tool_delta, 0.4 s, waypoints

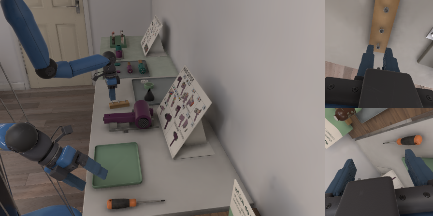R -198 588 626, 69 72 10, -72 65 24, 94. L -271 738 1433, 1 100 -1, 32 -1 -95, 21. Base. Camera 802, 0 49 87, 100 -1 0

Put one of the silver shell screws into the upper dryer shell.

L500498523500500501500 B500500500
